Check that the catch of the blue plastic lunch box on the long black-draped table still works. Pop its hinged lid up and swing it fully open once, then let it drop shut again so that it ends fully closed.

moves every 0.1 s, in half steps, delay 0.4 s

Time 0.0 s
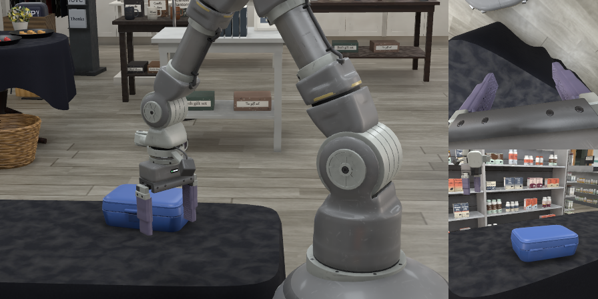C516 R473638585500600500424500435094e516511560

hold
R494502517504506501500
R484508544510516502500
R473514574516526504500
R464520598520534504500
R461522612523538505500
R457522617525542506500
R457520619527542506500
R457520619527542506500
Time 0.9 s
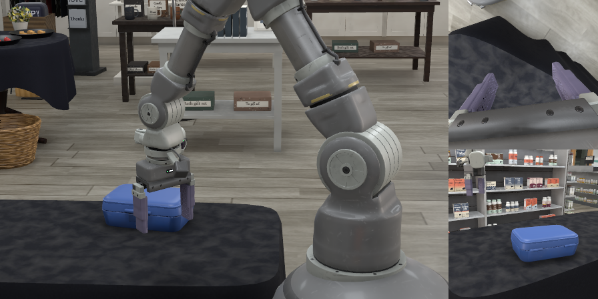C516 R469640595499600507417503444094e511514562

R457520619527542506500
R459522620525540506500
R459520620525540506500
R459520620525540506500
R459520620525540506500
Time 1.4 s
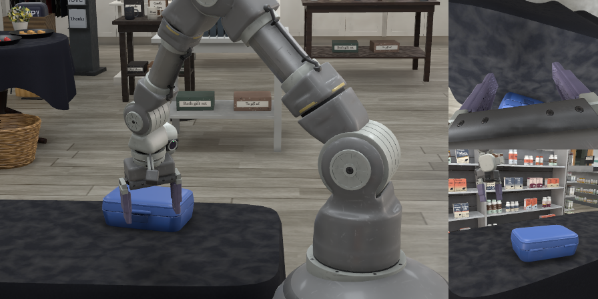C516 R460645620500597524404507473094e498525564

R459520618525538506500
R459520618525538506500
R460520616525538506500
R462520606523534505500
R467516593520528504500
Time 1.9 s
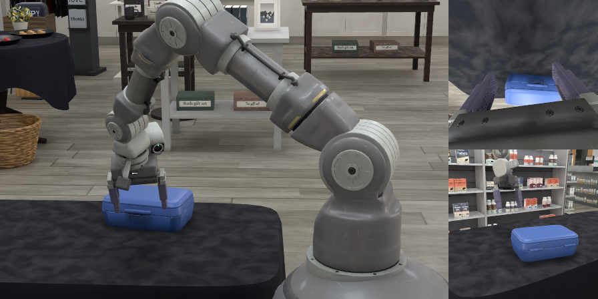C516 R452650645506592539400506502094e484541568

R477512565514518503500
R490506537
hold
R500498502
hold
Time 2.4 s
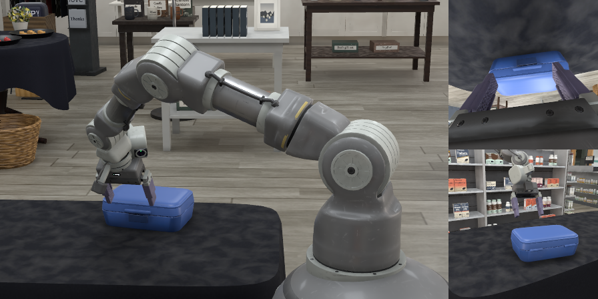C516 R444653666514586550403501526094e477562574

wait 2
R502504500
R505530507502502500500
R510560512504502499500
R512572521
R511566525
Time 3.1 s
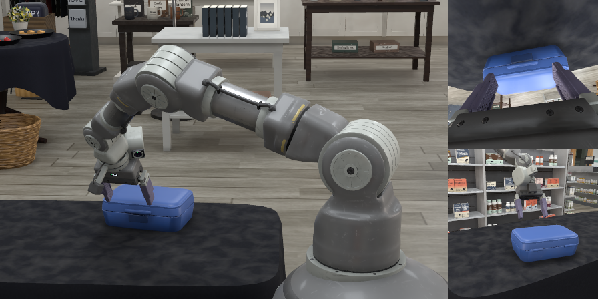C516 R444654667514585551404500527094e476564575

R509544525
R508528520
R503512513
hold
R502500502
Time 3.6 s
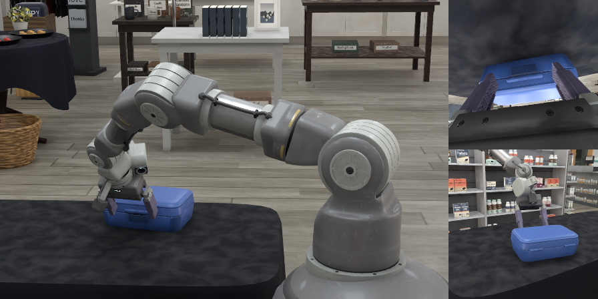C516 R446666671515584552404500528094e476574579

R502500500500500500469
hold
R500498500
hold
hold
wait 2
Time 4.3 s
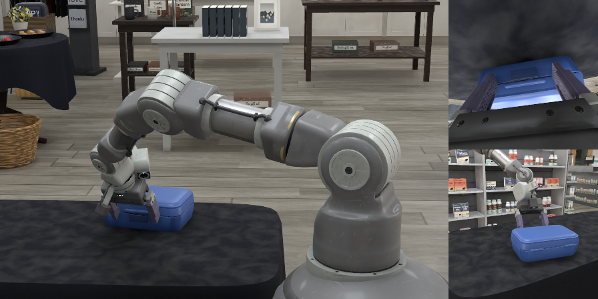C516 R446668673515584552404500528094e476576580

hold
R505480495493500503500
R510460492487500505500
R515444489485500505500
R515446489487500503504
R510462492
hold
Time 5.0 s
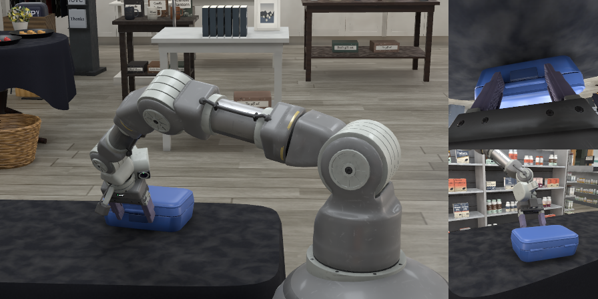C516 R446666673515585551404500528069e477572581

hold
R502498500
hold
hold
hold
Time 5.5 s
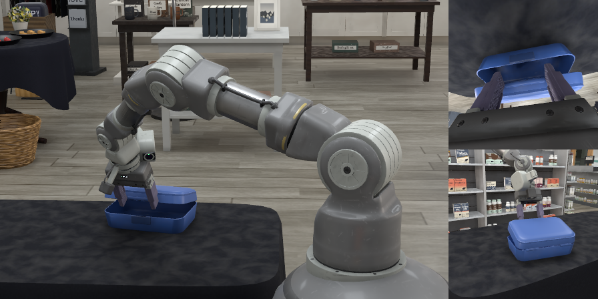C516 R448658671513589545404500527070e480565582

hold
R504470511504500499500
R507440524507500497500
R513410544509500498500
R519402560
R523406579
R528416592
R531436601
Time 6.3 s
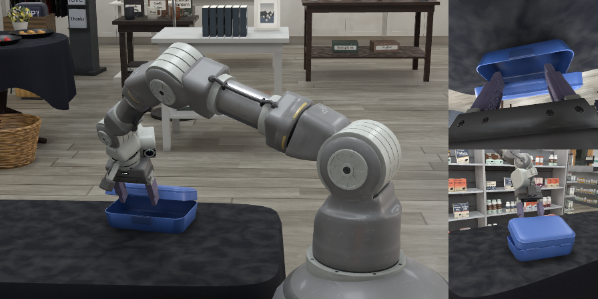C516 R449652673514587547404500527070e481562582

R532454604502500500524
R528472592504500499500
R522486575509500498500
R513496550515500497500
R509500533520500494500
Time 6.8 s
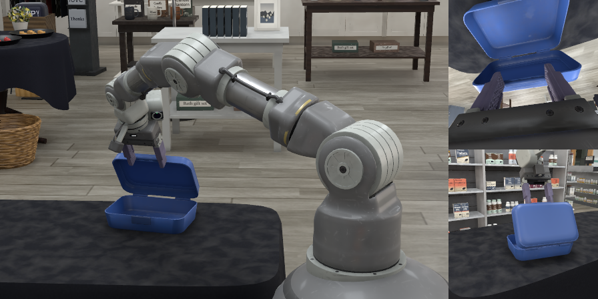C516 R454635691514587548404500528070e490564595

R507498524526500494500
R506498520528500492500
R506492526528500492500
R511484535526500492500
R515480551528500492500
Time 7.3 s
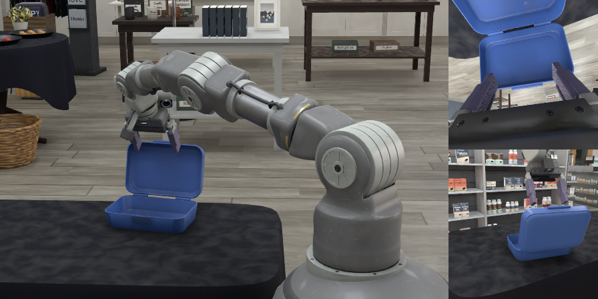C516 R458633704516582555404500528094e492571600

R518478557530500492500
R517480559531500491500
R516484555528500492500
R512490540520500494500
hold
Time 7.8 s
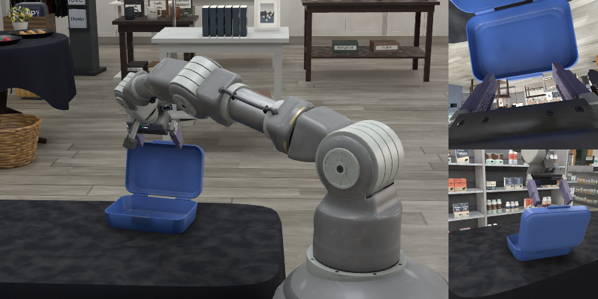C516 R460630711520569570404500528094e489575598

hold
hold
hold
R501504496
R501508494500498500500
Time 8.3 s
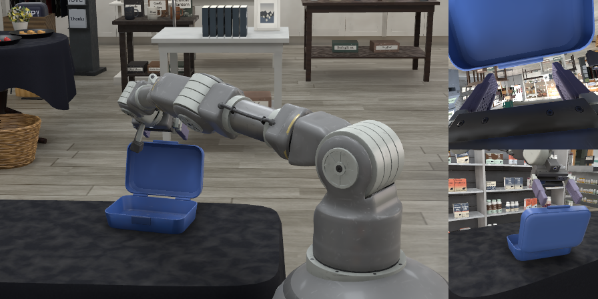C516 R463628720523557579404500528094e491581601

R499512494
R499514494
hold
R500506498
hold
R500500500500500500470
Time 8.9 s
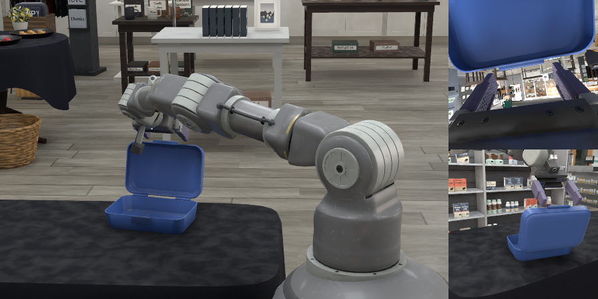C516 R463629719522556580404500527094e489581599

hold
hold
hold
hold
hold
R501498496
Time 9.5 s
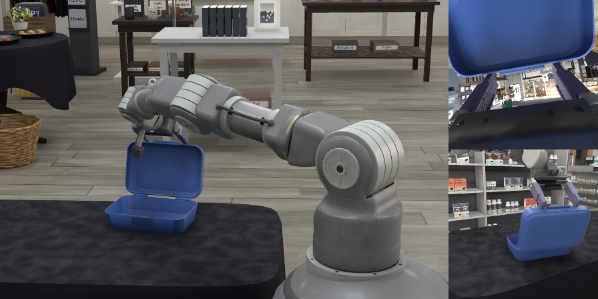C516 R462631719522556580404500527076e489581599

R496498483496500501500
R490496461489500504500
R479496430483500504500
R470498403480500506500
R467510384478500505500
R464526375478500507524
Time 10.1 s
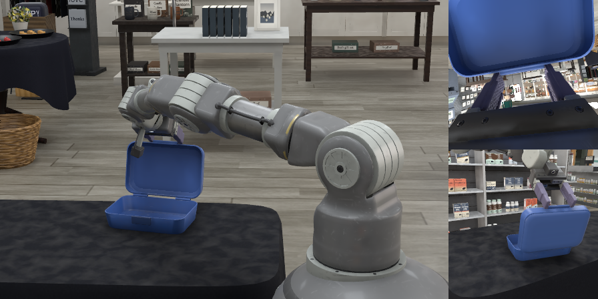C516 R462630717522558579404500527069e488579598

R467544382478500507500
R471556399480502506500
R478554425493502503500
R485544447511502496500
R490536461524500493500
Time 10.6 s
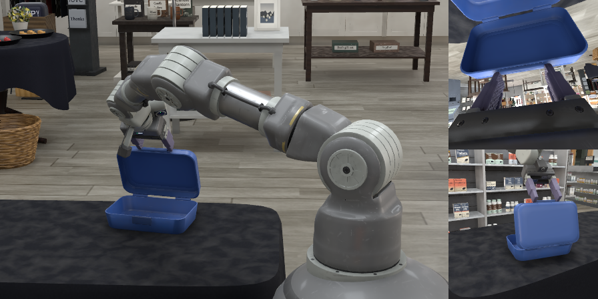C516 R456632694519569570404500527070e481564583

R491530467526500494500
R495528476507500497500
R497528485485500505500
R500530492467500509500
R499528494460500512500
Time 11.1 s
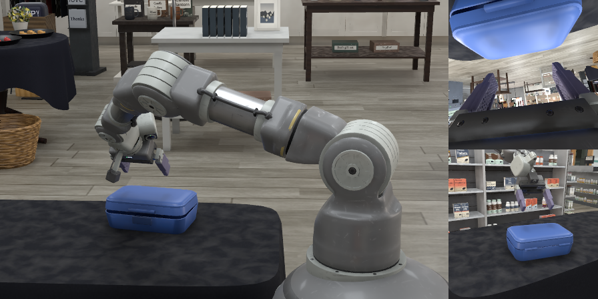C516 R452642682521564574404500527094e473568570

R496526491460500512500
R496520491465500511500
R497514493476500507500
hold
hold
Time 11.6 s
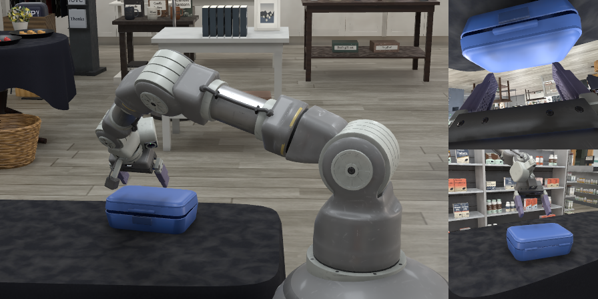C516 R452648680518577561404500528094e478565578

hold
hold
hold
hold
R502498500
hold
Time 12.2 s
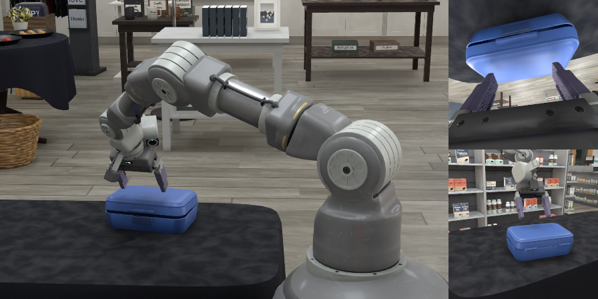C516 R451650679515584552404500527094e481563583

hold
R502518498500498500500
R505538497
R505548497
R502540498500498502500
R500528500
R500524500
R500524500
hold
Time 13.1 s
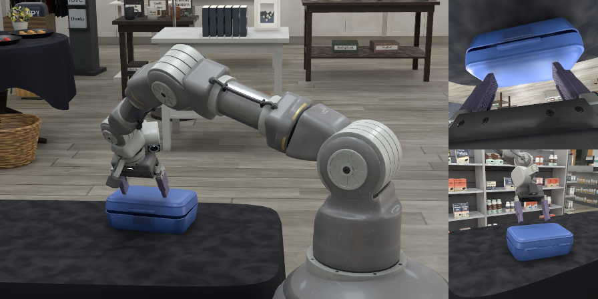C516 R452655679515584552404500527094e481566584

hold
R500494500
R499470496
R494444474498500502500
R487420450496500501500
R481414430494500501500
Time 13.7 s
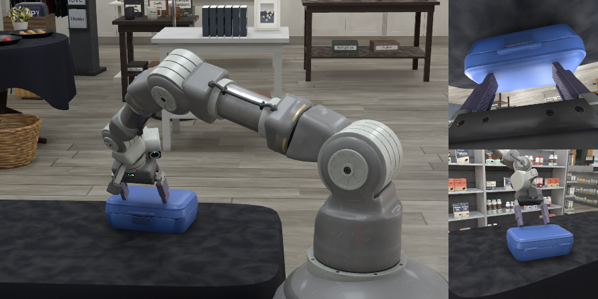C516 R452657679514584553403500526093e480567584

R480412426494500501500
R483420431494500501500
R486434442
R490458463
hold
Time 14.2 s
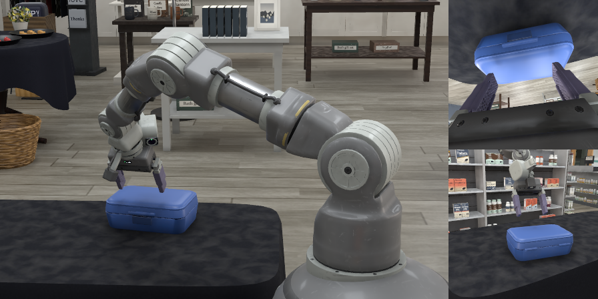C516 R450645671513585551403500526094e481554576

R499494496498502500500
hold
hold
hold
hold
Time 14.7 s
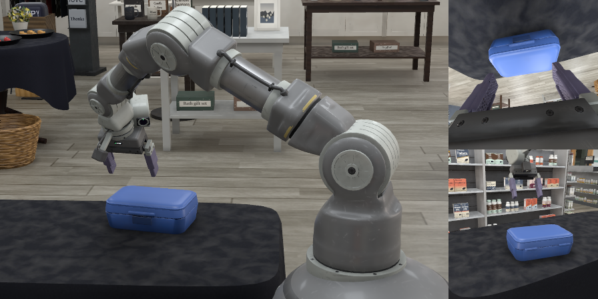C516 R447634662513586549403500526094e482546570

hold
hold
hold
hold
hold
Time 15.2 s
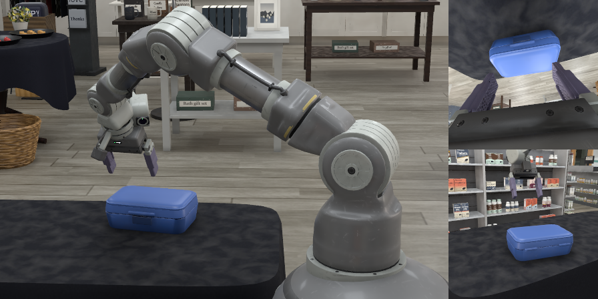C516 R447634662513587548404500526094e482547570

hold
hold
hold
hold
hold
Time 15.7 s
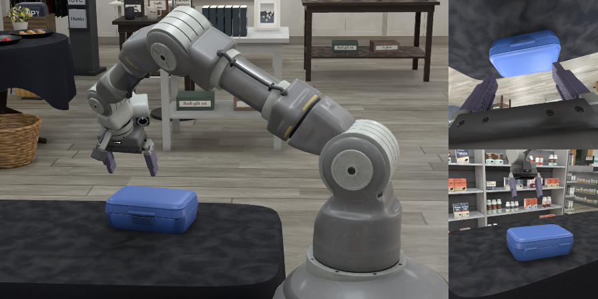C516 R447634662513587548404500526094e482547570

done
